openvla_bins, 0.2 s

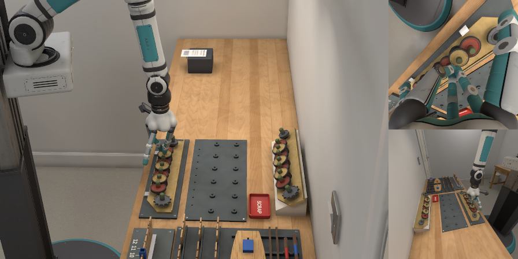R -106 62 2015, 4 85 52, 98 7 -18, 0, tips 0 -5 147, 106 -35 134, 6 4 151, -6 4 151, -107 -35 134. Base. Camera 1173, -4 -85 -52

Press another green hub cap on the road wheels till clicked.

129 124 139 128 128 128 0 128 129 127 128 129 129 127 126 127 129 127 127 128 128 128 128 128 128
